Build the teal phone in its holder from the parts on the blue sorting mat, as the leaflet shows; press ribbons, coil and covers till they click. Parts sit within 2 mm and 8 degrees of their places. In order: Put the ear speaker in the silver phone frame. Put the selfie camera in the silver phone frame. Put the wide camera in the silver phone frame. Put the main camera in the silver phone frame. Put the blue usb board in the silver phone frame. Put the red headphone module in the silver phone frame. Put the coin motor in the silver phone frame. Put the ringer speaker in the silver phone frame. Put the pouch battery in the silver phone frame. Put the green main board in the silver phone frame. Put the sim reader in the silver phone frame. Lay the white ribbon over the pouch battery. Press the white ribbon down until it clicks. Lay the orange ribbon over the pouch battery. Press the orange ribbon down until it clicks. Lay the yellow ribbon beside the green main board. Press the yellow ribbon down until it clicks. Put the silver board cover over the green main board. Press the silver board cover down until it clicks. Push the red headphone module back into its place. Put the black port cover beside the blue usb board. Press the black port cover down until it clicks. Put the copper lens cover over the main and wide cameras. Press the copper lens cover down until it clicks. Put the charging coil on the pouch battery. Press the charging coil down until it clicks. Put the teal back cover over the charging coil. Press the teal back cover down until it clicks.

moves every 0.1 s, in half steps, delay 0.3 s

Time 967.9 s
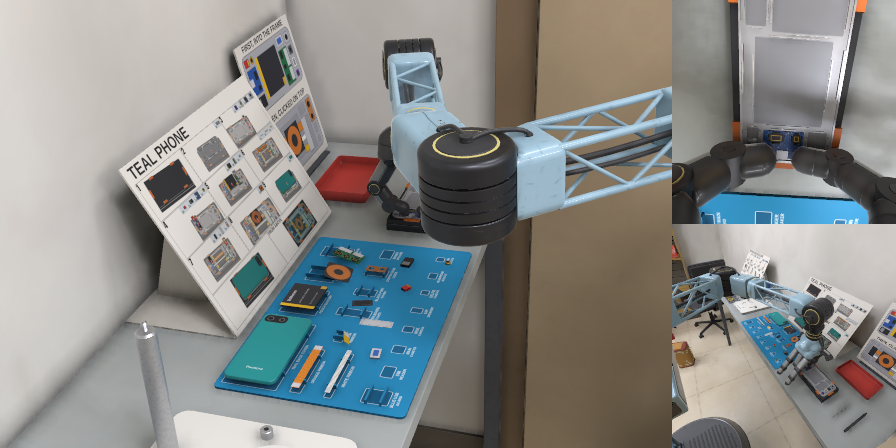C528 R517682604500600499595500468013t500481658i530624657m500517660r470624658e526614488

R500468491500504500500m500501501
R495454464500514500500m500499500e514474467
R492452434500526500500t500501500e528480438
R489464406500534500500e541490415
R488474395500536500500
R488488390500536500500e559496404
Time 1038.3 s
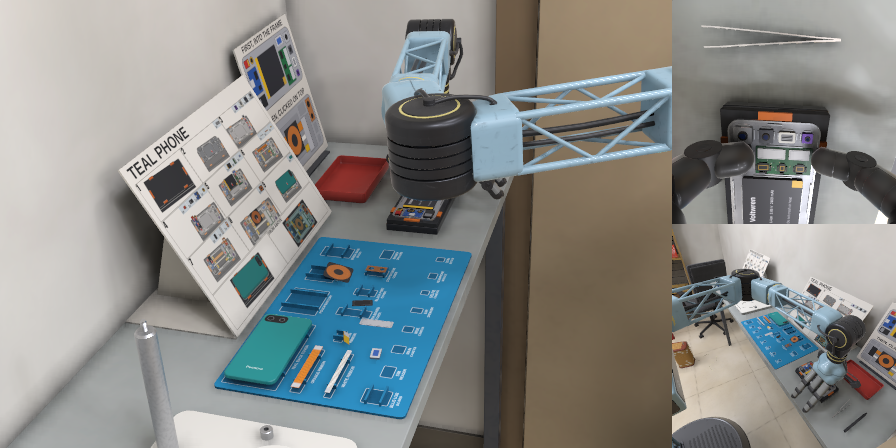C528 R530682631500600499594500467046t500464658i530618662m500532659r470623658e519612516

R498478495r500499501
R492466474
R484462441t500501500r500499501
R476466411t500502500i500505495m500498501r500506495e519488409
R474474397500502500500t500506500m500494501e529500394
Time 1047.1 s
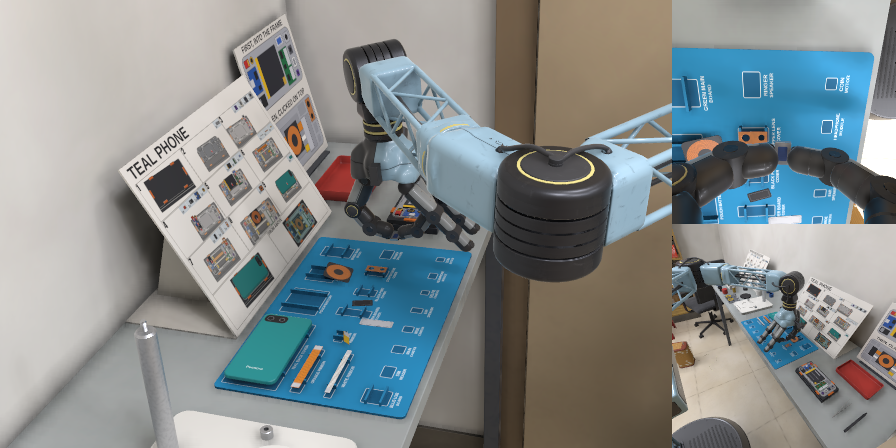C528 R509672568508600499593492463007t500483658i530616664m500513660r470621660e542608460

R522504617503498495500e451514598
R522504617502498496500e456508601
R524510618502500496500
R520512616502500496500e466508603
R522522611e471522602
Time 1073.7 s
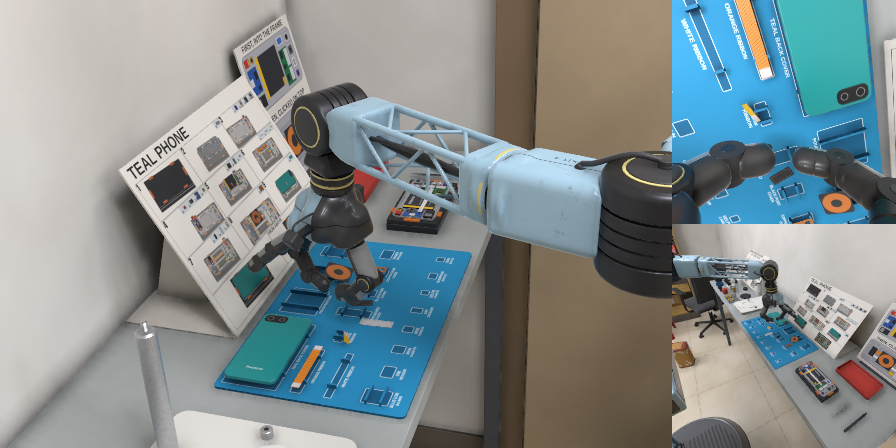C528 R482673524494600505420492559013t500481658i530625657m500517660r470625657e565602437

R485524462499476502500e511510492
R485524471499488502500e510512494
R492514485
hold
hold
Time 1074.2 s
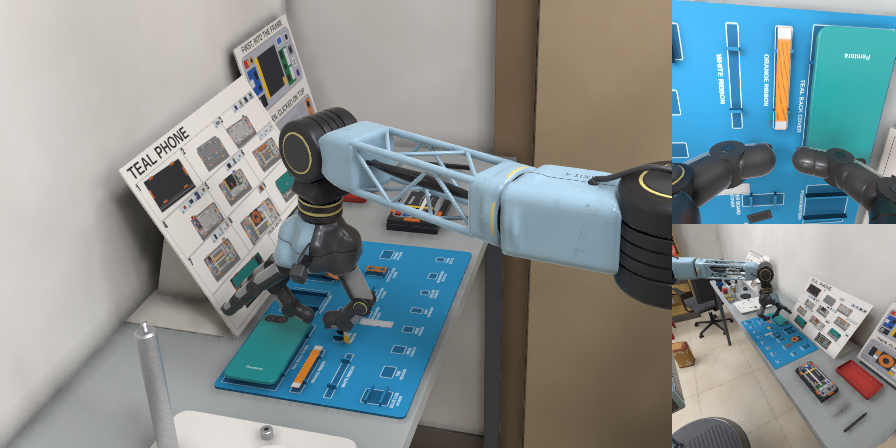C528 R477678513492600503406491534013t500481658i530625657m500517660r470625657e569604434

hold
hold
R501516498498500499500
R500532496497500496500
R501536498e496518505
R500524500
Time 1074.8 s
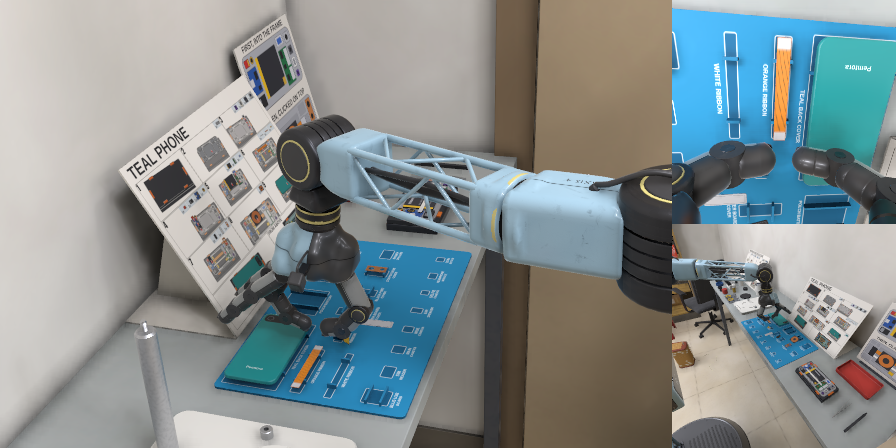C528 R476679512492600503406491533013t500481658i530625657m500517660r470625657e569605433

R502516501
R500512500
R499506502
hold
Rt500501500m500499501
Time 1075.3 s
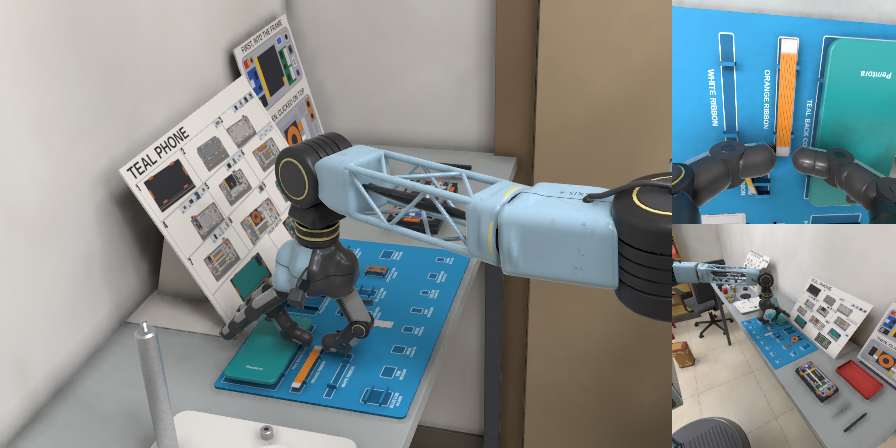C528 R476685511493600502406493533013t500481658i530625657m500517660r470625657e569608434

Rt500505500m500496501
hold
Rt500505500m500495500
Rt500504500m500495500
Rt500499500m500499500
R500502500t500500499i500497503m500497498r500497502
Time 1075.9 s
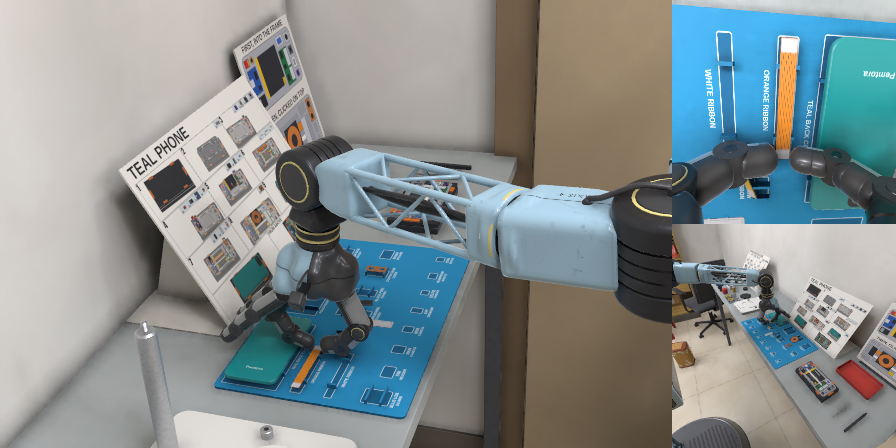C528 R476686511493600502406493533006t500484658i530625657m500514660r470625657e569608434

Ri500494505r500494505
Rt500502499i500493506m500497498r500493506
Rm500497499
Ri500496503r500496503
Ri500497502r500497502
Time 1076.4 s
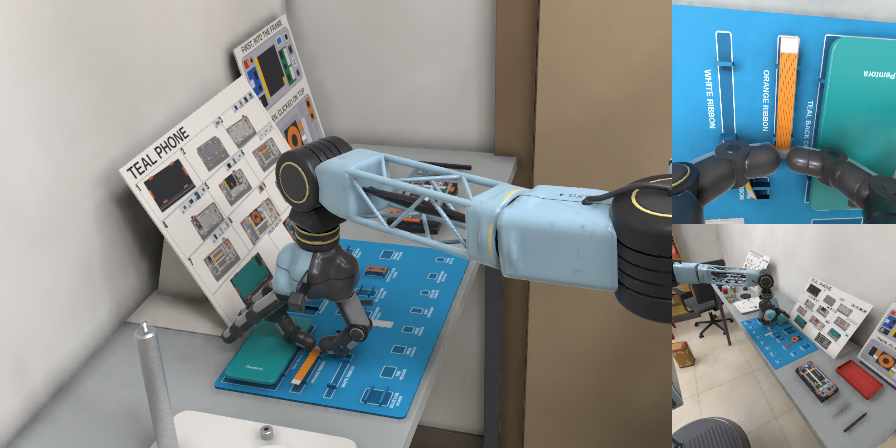C528 R476686511493600502406493533004t500484658i530622659m500512660r470622659e569608434

hold
hold
R501488503
R503474504500502500500
R507464514500512500500i500499501r500499501
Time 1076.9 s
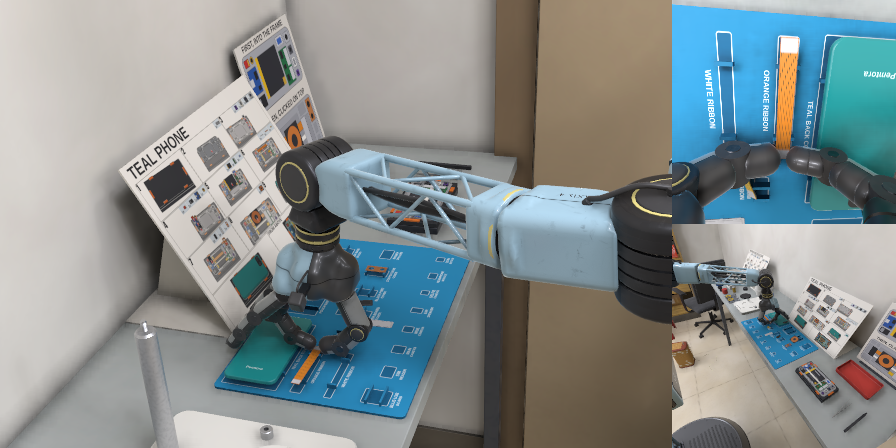C528 R476686511493600502406493533004t500485658i530615664m500512660r470615664e569608434

R511464523500526500500e496484503
R513470533500536500500e493490505
R515476538500540500500e490492506
R519484544500544500500e487494509
R520482547500546500500e486492511
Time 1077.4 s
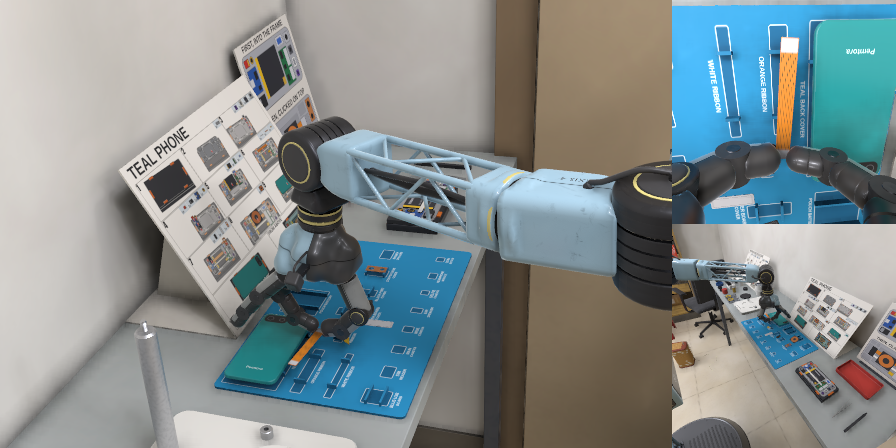C528 R477679514493600503410493544004t500485658i530615665m500512661r470614665e568604434

R521482552500550500500e483490512
R525488559500554500500
R526490566500562500500e476500517
R528482571500566500500e474498523
R534488578500570500500e470502526
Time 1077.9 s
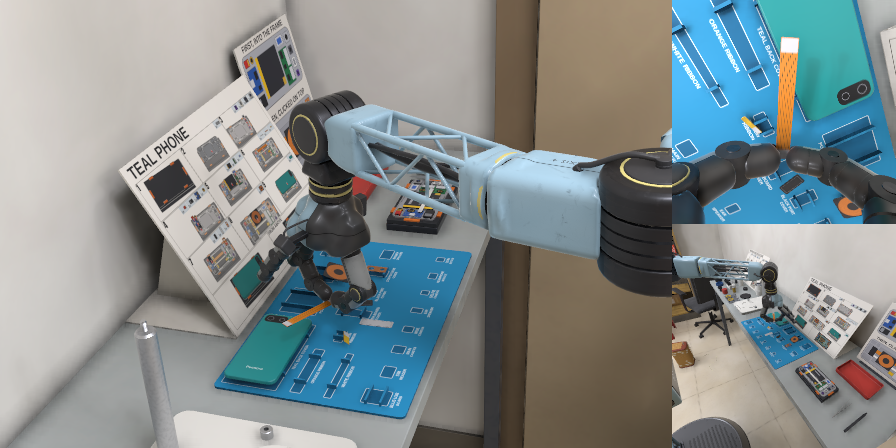C528 R482675526495600505435493576004t500485658i530614665m500512661r470614665e565602437

R531488579500572500500e466496530
R535498581500574500500e464502534
R533498580502574501500e460504536
R533494580502574501500e459500540
R535498581500574500500
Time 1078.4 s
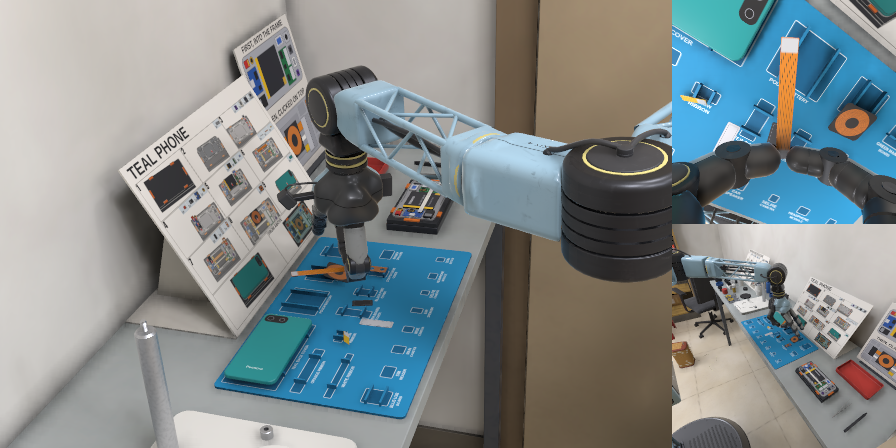C528 R490672544499600507489493599004t500485658i530614665m500512661r470614665e558601443

R533492580500574500500e454502549
R532494582500574500500e454504554
R535502581501574498500e454510558
R532502582500574500500e454500560
R535508581500572500500e455506563
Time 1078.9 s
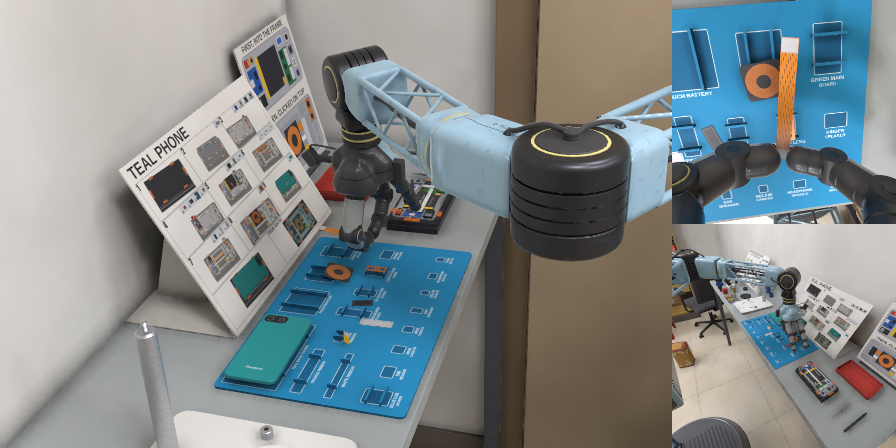C528 R499671564504600507552492585004t500485658i530614665m500512661r470614665e547601454

R532506577500572500500e456508565
R529500574502568501500e461504563
R529504569502562501500e464502562
R526508561500556500500e468504558
R522508555500552500500e471506555
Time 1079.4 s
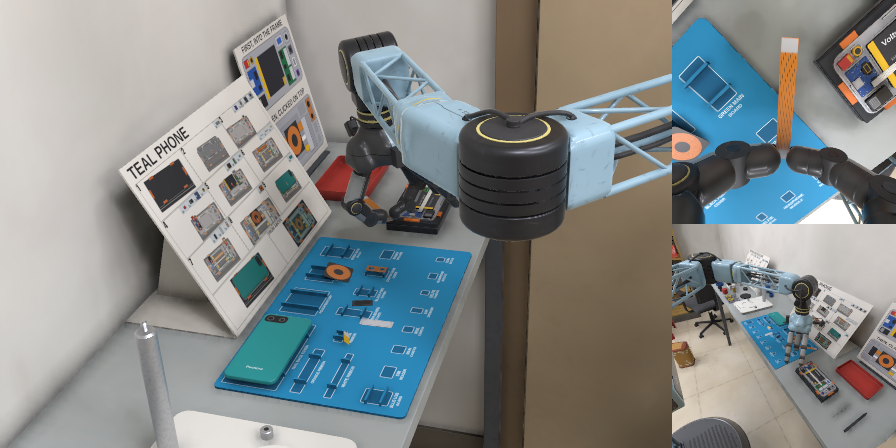C528 R507672584508600503593492537003t500485658i530614665m500512660r470614665e536602469

R521510552500546500500e476506551
R521512548500544500500e479506548
R519512544500542500500e480506546
R518514542500538500500e484508543
R514518536500526500500e487508536
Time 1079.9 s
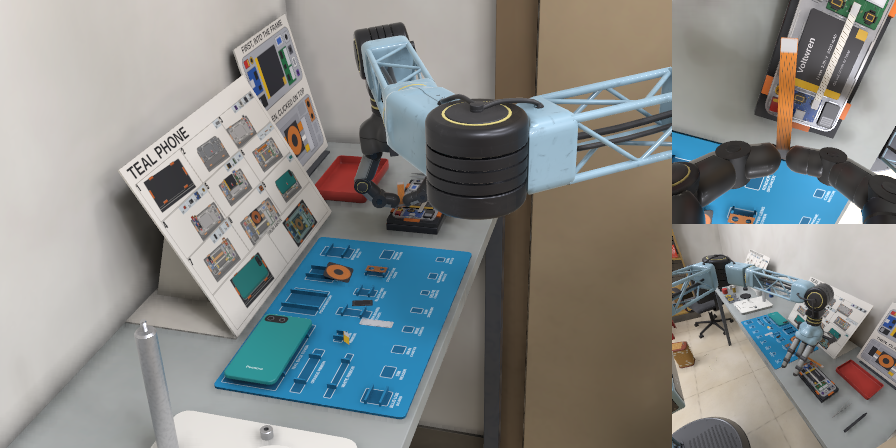C528 R513674599508600499599492491003t500485658i530614665m500512660r470614665e528603483

R513526528500516500500e490516526
R506514516
hold
hold
hold
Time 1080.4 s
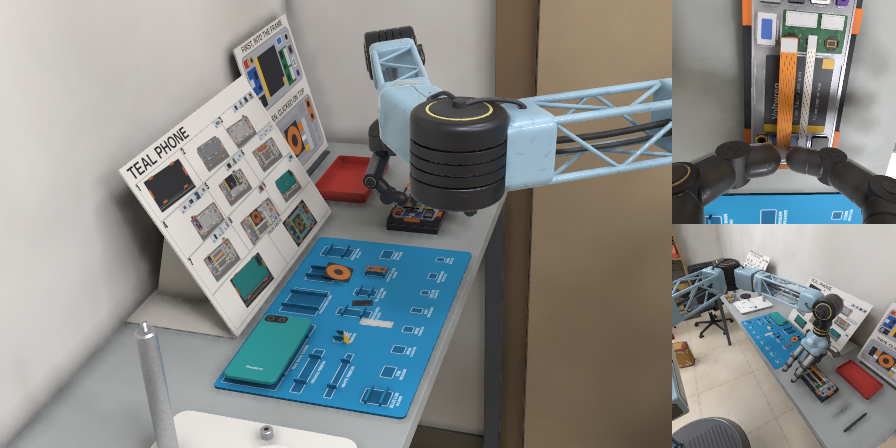C528 R516679607508600497594491467003t500485658i530614665m500512661r470614665e524605494

hold
R502504501r500501499
R503508499498500499500i500501499
R503510499t500501499i500502498m500498499r500502498
R500508500i500503498r500503498
